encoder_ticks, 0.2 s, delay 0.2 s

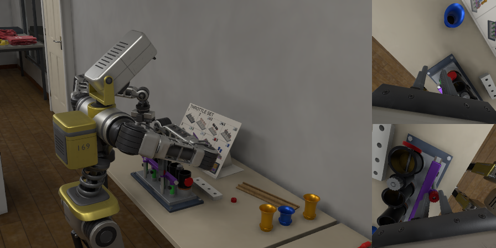R joints 68 12 -84 110 -110 99 151, 314 22 139, 0 -1 -100, -83 -56 1, 23. L joints 103 73 -110 108 -89 81 70, 401 362 184, 0 0 -100, 60 -80 0, 32. Torso joints 468. Base. Camera -533 -1413 931, 53 79 -33, 83 -55 2
2817,2180,1097,3299,797,3175,3769,23,3215,2884,794,3273,1033,2969,2850,32,468,0,0,2048

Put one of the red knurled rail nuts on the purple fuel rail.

2831,2182,1084,3298,807,3162,3637,33,3215,2884,794,3274,1033,2969,2850,32,468,0,0,2048
